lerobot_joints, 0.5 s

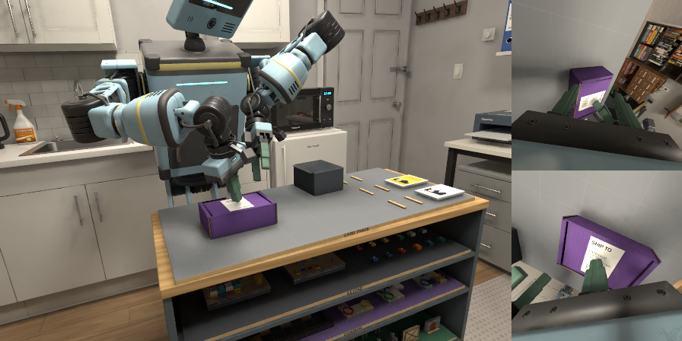R joints 99 17 -83 77 94 -85 24, 514 -27 85, -18 23 -96, 54 -79 -29, 0. L joints 138 19 -134 131 36 -56 44, 455 65 119, 63 -22 -74, 77 4 64, 63. Torso joints 456. Base. Camera 1167 -229 343, -89 35 -28, 38 92 -5
{"right_j1.pos": 98.8, "right_j2.pos": 17.4, "right_j3.pos": -83.2, "right_j4.pos": 77.0, "right_j5.pos": 94.2, "right_j6.pos": -84.6, "right_j7.pos": 23.9, "right_grip.pos": 0, "left_j1.pos": 138.0, "left_j2.pos": 19.1, "left_j3.pos": -134.1, "left_j4.pos": 131.2, "left_j5.pos": 36.2, "left_j6.pos": -55.8, "left_j7.pos": 44.0, "left_grip.pos": 57, "t1.pos": 456.5, "forward.pos": 0.0, "left.pos": 0.0, "turn_left.pos": 0.0}

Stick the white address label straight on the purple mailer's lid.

{"right_j1.pos": 97.9, "right_j2.pos": 17.5, "right_j3.pos": -83.6, "right_j4.pos": 77.1, "right_j5.pos": 93.7, "right_j6.pos": -83.7, "right_j7.pos": 23.7, "right_grip.pos": 0, "left_j1.pos": 149.8, "left_j2.pos": 40.1, "left_j3.pos": -144.9, "left_j4.pos": 129.3, "left_j5.pos": 58.0, "left_j6.pos": -20.6, "left_j7.pos": 11.0, "left_grip.pos": 100, "t1.pos": 456.1, "forward.pos": 0.0, "left.pos": 0.0, "turn_left.pos": 0.0}
